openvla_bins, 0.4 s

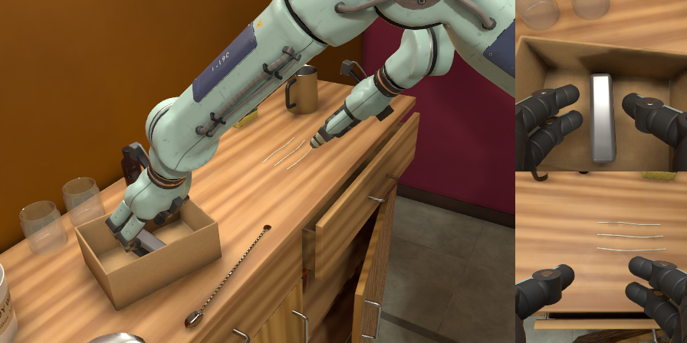R 152 -84 1034, -49 44 75, 60 -45 66, 56, tips 0 -40 176, 15 38 178, -15 38 178. L -203 98 868, -36 54 76, 67 -42 61, 44, tips 0 34 177, 15 -32 178, -15 -32 178. Camera 604, -5 -85 -52

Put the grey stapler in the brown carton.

128 128 128 128 128 128 94 128 128 128 128 128 128 128 128 128 140 86 86 128 128 128 73 128 128 128 128 128 128 128 128 128
